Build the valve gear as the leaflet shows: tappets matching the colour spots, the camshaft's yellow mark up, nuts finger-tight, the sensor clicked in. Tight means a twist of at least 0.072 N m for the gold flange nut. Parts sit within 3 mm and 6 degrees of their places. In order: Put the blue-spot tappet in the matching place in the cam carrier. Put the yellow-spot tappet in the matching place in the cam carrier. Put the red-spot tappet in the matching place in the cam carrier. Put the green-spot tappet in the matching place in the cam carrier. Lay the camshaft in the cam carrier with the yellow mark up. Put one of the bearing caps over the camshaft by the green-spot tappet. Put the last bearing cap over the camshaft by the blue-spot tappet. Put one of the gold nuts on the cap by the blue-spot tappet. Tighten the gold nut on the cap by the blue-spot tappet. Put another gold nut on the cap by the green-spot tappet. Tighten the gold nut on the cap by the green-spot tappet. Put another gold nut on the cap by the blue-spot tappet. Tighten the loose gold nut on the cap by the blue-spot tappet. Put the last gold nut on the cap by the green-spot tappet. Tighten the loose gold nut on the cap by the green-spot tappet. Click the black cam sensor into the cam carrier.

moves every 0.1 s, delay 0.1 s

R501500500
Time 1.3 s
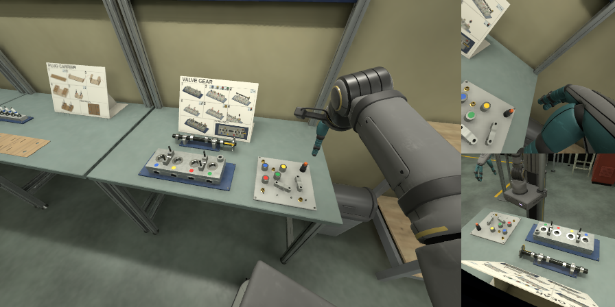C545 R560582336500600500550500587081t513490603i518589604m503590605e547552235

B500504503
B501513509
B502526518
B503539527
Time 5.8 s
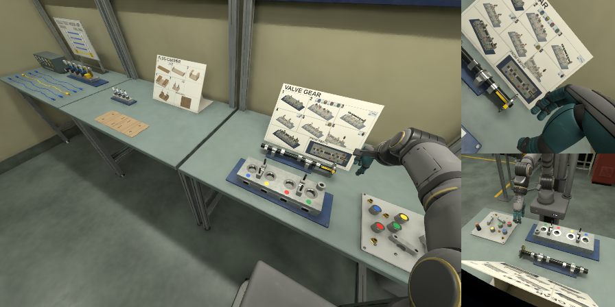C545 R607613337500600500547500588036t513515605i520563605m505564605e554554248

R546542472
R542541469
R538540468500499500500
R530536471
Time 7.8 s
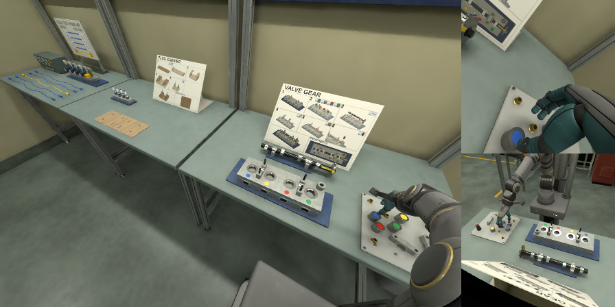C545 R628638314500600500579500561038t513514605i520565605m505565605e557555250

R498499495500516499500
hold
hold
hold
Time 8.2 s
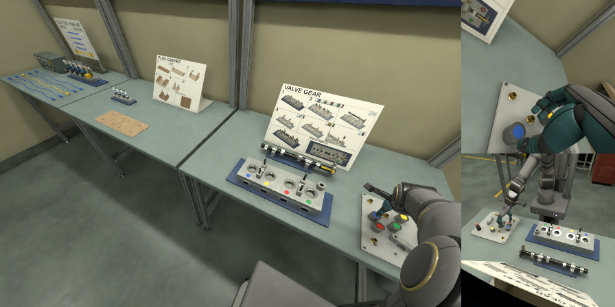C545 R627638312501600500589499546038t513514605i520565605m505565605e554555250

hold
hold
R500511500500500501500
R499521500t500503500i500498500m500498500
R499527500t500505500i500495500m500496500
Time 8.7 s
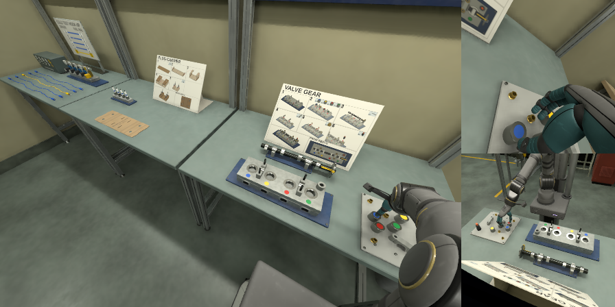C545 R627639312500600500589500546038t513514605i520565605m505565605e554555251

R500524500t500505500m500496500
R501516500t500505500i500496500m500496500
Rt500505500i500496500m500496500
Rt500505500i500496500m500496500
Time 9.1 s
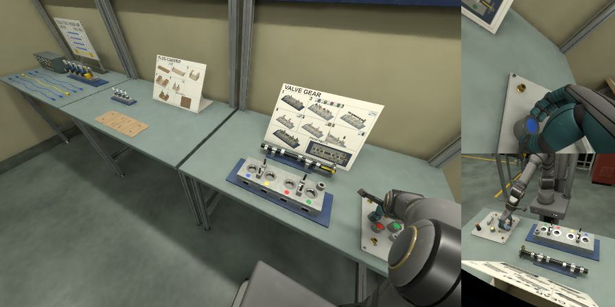C545 R627647312500600500589500546028t513519605i520560605m505560605e555556255

Rt500500499i500498500m500496500
R500500500t500502499m501500500
Rt500508498i500497499m500498499
Rt501515496i499494498m500496498
Rt501518495i499492498m499493497
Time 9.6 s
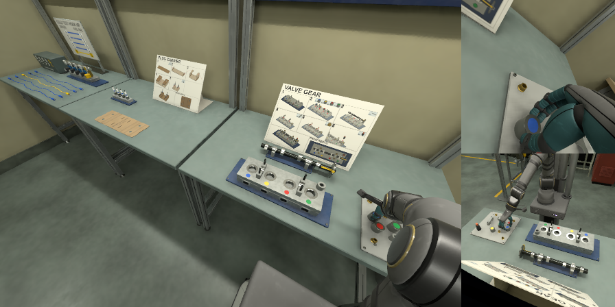C545 R627647312500600500589500546025t513521604i520558605m506558605e555556256

Rt502516496
Rm500493498
R498495501
R494487503
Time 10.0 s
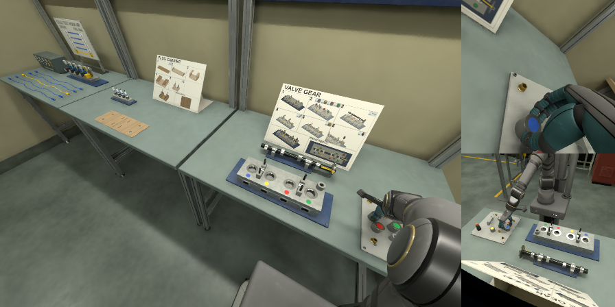C545 R627647312500600500589500546023t513523604i520558605m505558605e555556256

R485477507500497500500
R473469512499494500500
R462466518499491500500
R453465522500490500500
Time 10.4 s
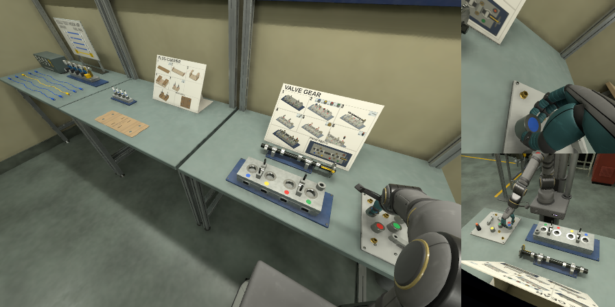C545 R621640315500600500587500549023t513523604i520558605m505558605e553555251

R447467525500489500500
R444468526500489501500
R442471527500488501500
R441473527500488501500
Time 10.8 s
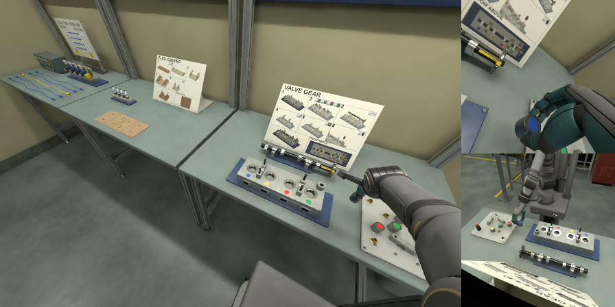C545 R607631322500600500581500558023t513523604i520558605m505558605e551553242

R440475528500488500500
R439477528500489500500
R439478529500489500500
R439481528500488501500
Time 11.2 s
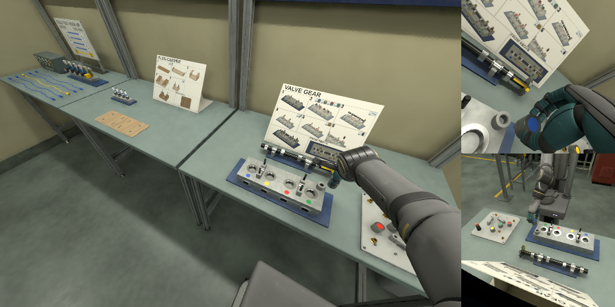C545 R587622331500600500573500568023t513523604i520558605m505558605e551552239

R438483529500488501500
R437486529500488501500
R437488529500488500500
R437491529500488500500
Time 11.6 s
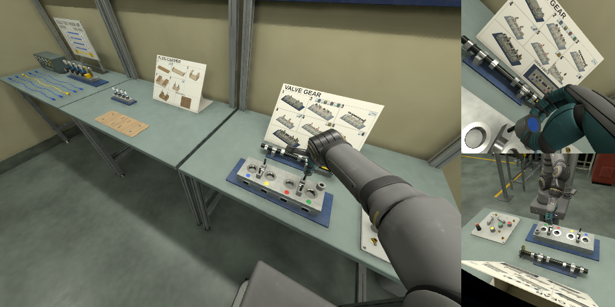C545 R565616342500600500563500578023t513523604i520558605m505558605e548553242

R437494529500488500500
R437499529500488501500
R437505529500488501500e477509527
R439513529500488501500
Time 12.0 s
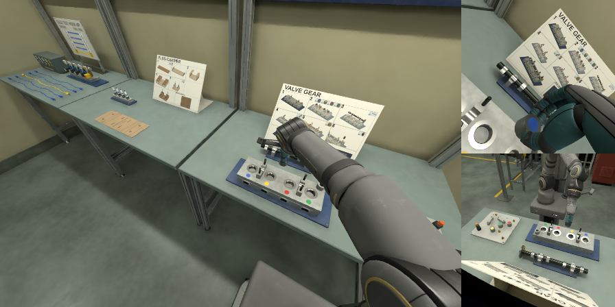C545 R545614351500600499552501586023t513523604i520558605m505558605e543554249

R444524526501489500500
R452535522501489500500
R465541516501490500500
R478542510501492501500
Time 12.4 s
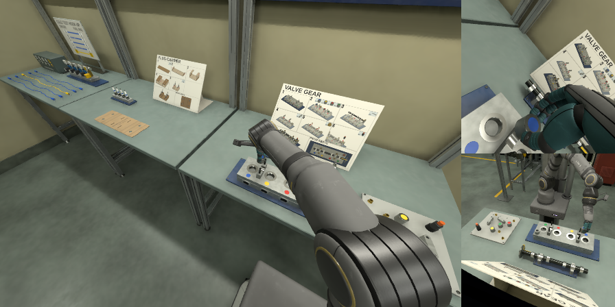C545 R528620359500600499542501591023t513523604i520558605m505558605e536558259

R489534505501494501500
R497521502
R500509500
hold
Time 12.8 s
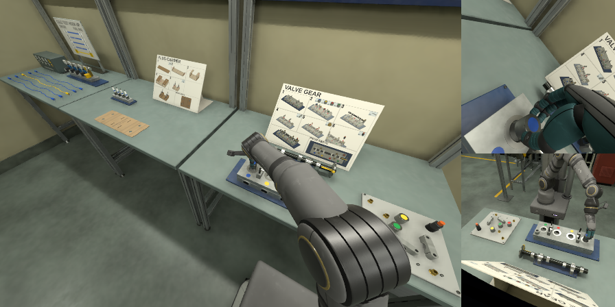C545 R522632361500600500535500594023t513523604i520558605m505558605e533561263

hold
hold
hold
hold
R502499500
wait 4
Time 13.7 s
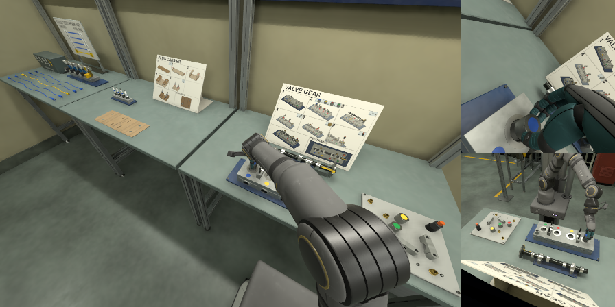C545 R522633362500600500534500594023t513523604i520558605m505558605e533561263

R501501500
R501503501
R501505501
R501506500
R501506500
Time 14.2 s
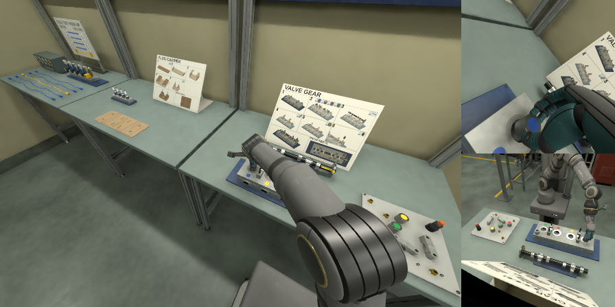C545 R522634362500600500534500594023t513523604i520558605m505558605e532561264

R501506500
R502506500
R502506500
R502506500
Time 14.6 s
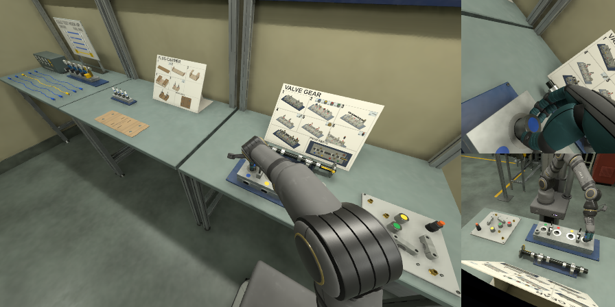C545 R522636362500600500534500594023t513523604i520558605m505558605e532561264

R501506500
hold
hold
hold
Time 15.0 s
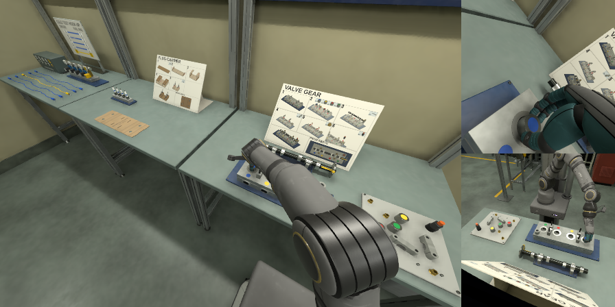C545 R522638362500600500534500594023t513522604i520558605m505558605e532562265

hold
R501500500499500500500t501511497i499494498m500494498
R501501500t500504499i500498499m500498499
Rt500499500i500501500m500501500
Rt500499500i500501500
Rt500498500i500502500m500502500
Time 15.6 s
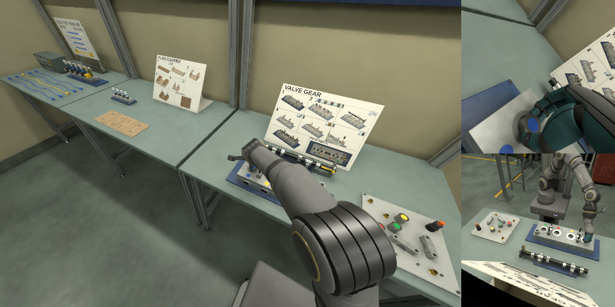C545 R522639362500600499534501594025t513521604i520559605m506559605e531562265

Rt500498500i500503500m500503500
Rt500493500i500506500m500506500
Rt500494500i500504500m500504500
Rm500503500
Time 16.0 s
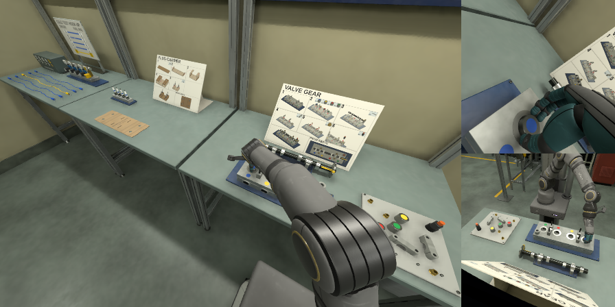C545 R522639362500600499534501594032t513518604i520562605m506562605e531562265

R501498500
R503489500
R507478500
R518466500500502500500
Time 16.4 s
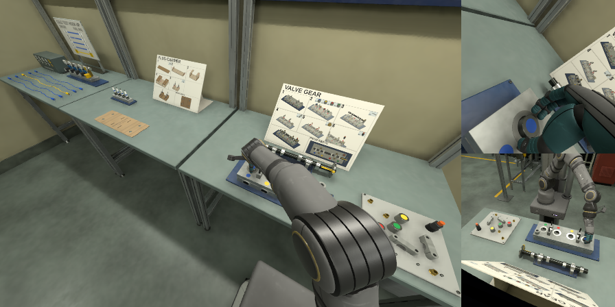C545 R523638362500600499534501594038t513514604i520565605m506565605e532562265

R530459499500503500500
R546458498500504500500
R557462497500505500500
R566470494500505500500
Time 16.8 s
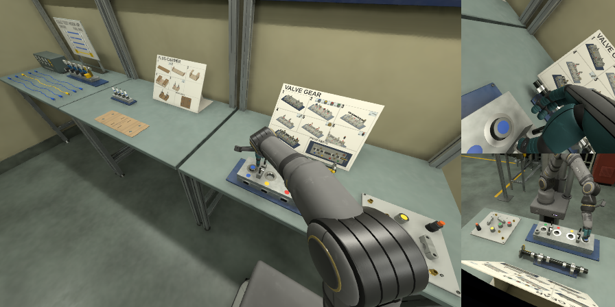C545 R530626362500600499537501593039t513514604i520565605m506565605e536559261

R571478491500505500500
R573484488500505500500
R574489486500505500500
R574493484500505500500
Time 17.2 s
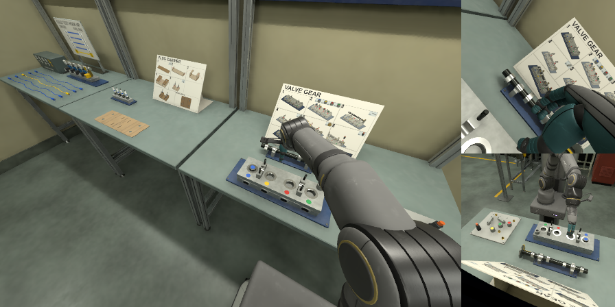C545 R552618359500600500542500591039t513514604i520565605m506565605e543557257

R573496482500505500500
R573499479500506500500
R572500477500506500500
R572503475500505500500
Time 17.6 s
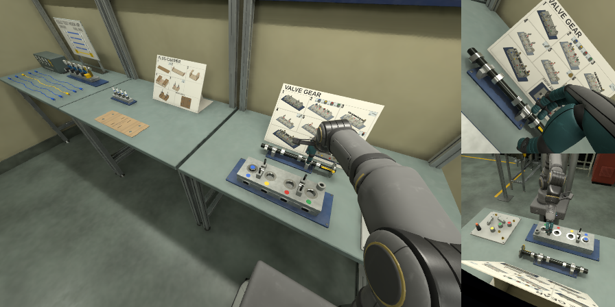C545 R575616354500600500547501588039t513514604i520565605m506565605e548555254

R571505473500505500500
R570507471500505500500
R569508470500505499500
R567510468500505499500
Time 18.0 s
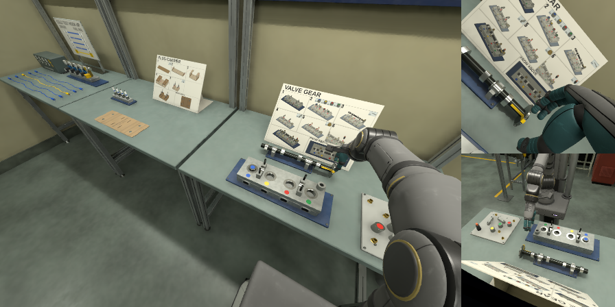C545 R597618345499600500552500585039t513514604i520565605m506565605e552555253

R566512466500505499500
R565514464500506500500
R563515462500506500500
R562518461500506500500
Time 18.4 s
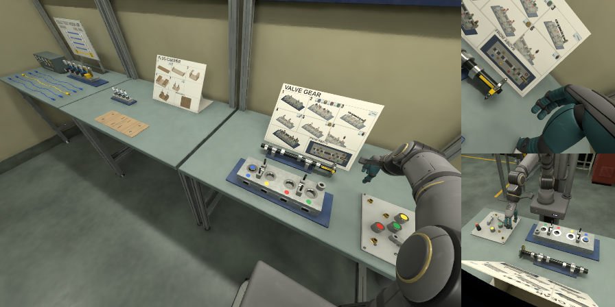C545 R619621334500600500557500582039t513514604i520565605m506565605e556556253

R560519459500505500500
R557523459500505500500
R552525459500505500500
R542528465
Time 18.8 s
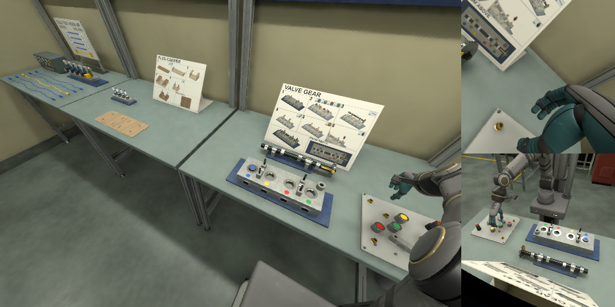C545 R638627321500600500561501579039t513514604i520565605m506565605e563558255

R531529473500503499500
R519522483500502499500
R509513492
hold
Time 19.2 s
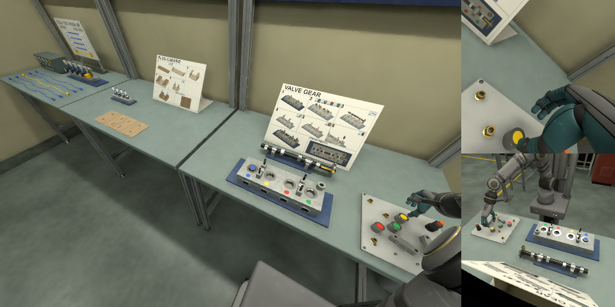C545 R649635312500600500564500577039t513514604i520565605m506565605e570560256

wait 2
R500500500
hold
R500505500
R499516499
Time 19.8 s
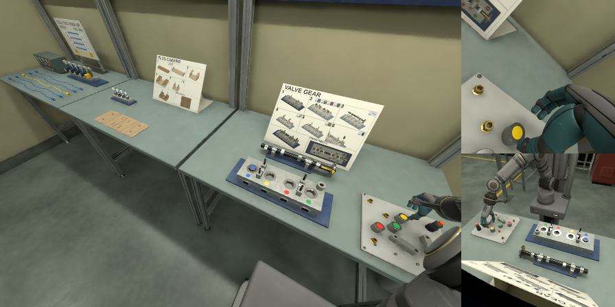C545 R650638311500600500565500576039t513514604i520565605m506565605e571561256

R499525499t500506500i500496500m500495500
R499527499
R500522499i500496500
Rt500504500i500496500m500495500
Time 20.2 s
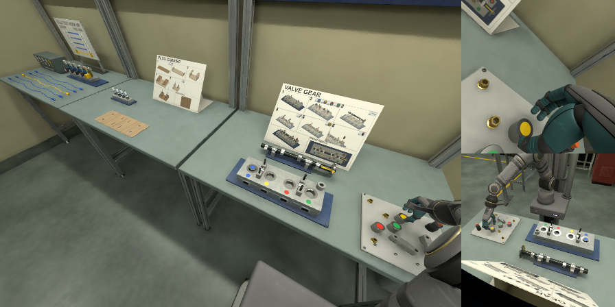C545 R650644310500600500565500576032t513518604i520562605m506562605e572562257

R500506500t500504500i500496500
Ri500496500m500495500
Rt499500500i500501500m499500500
Rt500506499i499499500m500498499
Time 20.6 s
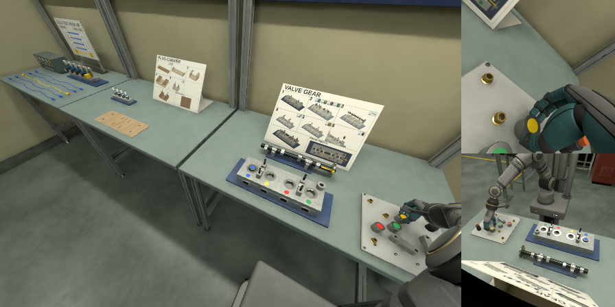C545 R650647310500600500565500576026t513520605i520559605m505558605e574562257

Rt501512497i499496499m500495498
Rt502517495i499492498m500492497
hold
Ri499492498m500491497
hold
Rt501515496
hold
R500500500
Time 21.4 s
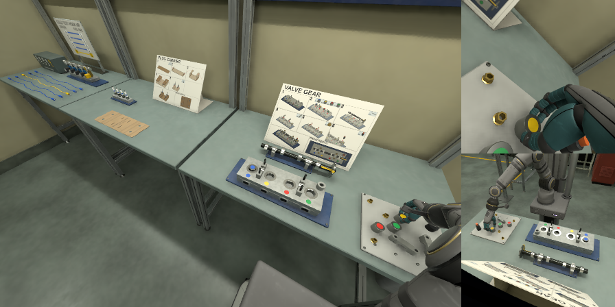C545 R650647310500600500565500576023t513522604i520558605m506558605e574562257

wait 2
R494491502
R486481505500499500500
R472471511500498500500
R460466515500496501500
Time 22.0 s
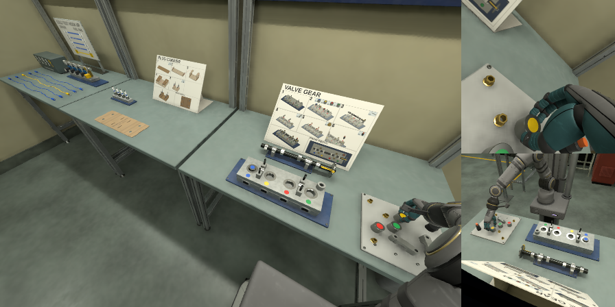C545 R648645311500600500565500576023t513522604i520558605m506558605e572561257

R448466519500495501500
R441467522500494501500
R436470523500494500500
R434472524500494500500
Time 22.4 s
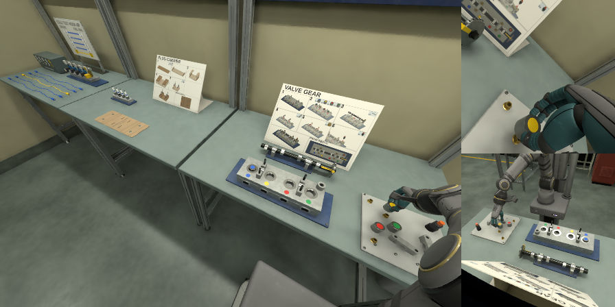C545 R633634316500600500561500579023t513522604i520558605m506558605e562556252

R433474524500494500500
R433477525500494501500
R432479525500494501500
R432481526500494501500
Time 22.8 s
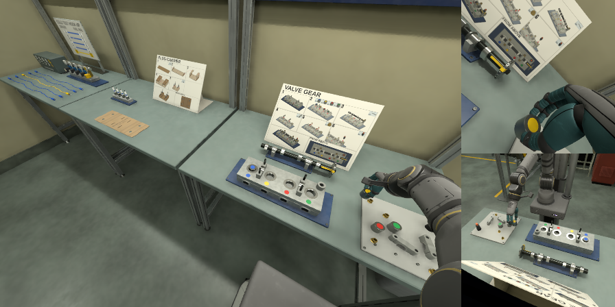C545 R612626324500600500555500583023t513522604i520558605m506558605e553553243

R431483526499494500500
R431485526500494500500
R430487526500494500500
R430490526500494501500
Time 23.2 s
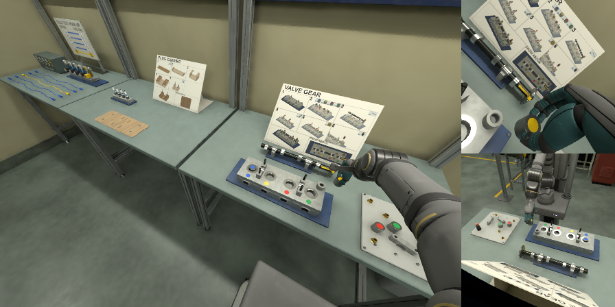C545 R590620333500600500550500587023t513522604i520558605m506558605e550553239

R430493526500494501500
R430497526500494501500
R430503526500494500500
R431509525500494500500
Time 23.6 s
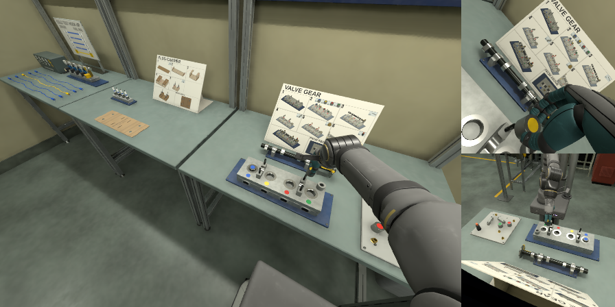C545 R567618342500600500544500590023t513522604i520558605m506558605e548553241

R436521523500494500500
R443530521500494501500
R459538515501495501500
R474538509501496501500
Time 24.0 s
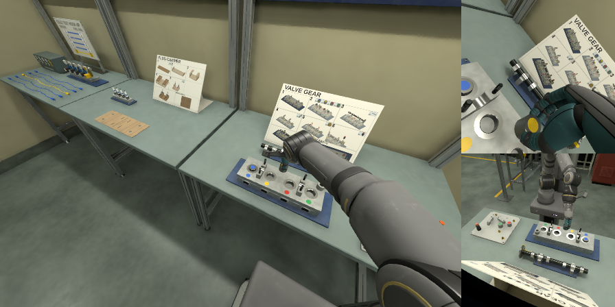C545 R546623350500600499538501592023t513522604i520558605m506558605e546554249

R488528504
hold
hold
R501501500
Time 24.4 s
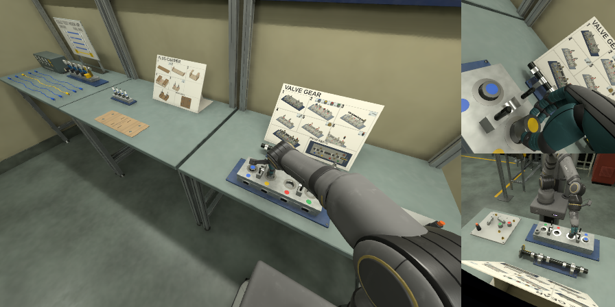C545 R539633352500600500535500594023t513522604i520558605m506558605e545556255

hold
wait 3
R502499499
hold
hold
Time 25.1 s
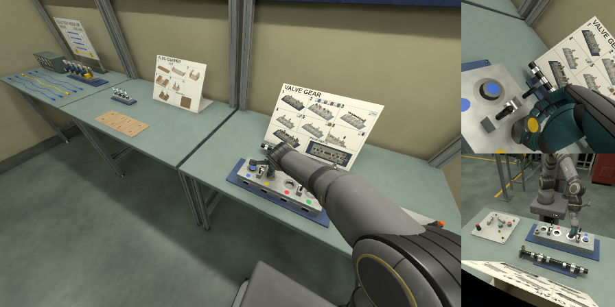C545 R539633352500600500535500594023t513522604i520558605m506558605e545556255

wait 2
R501500500
R502502500
R502504500500499499500e496501502
R502506500
R501506500
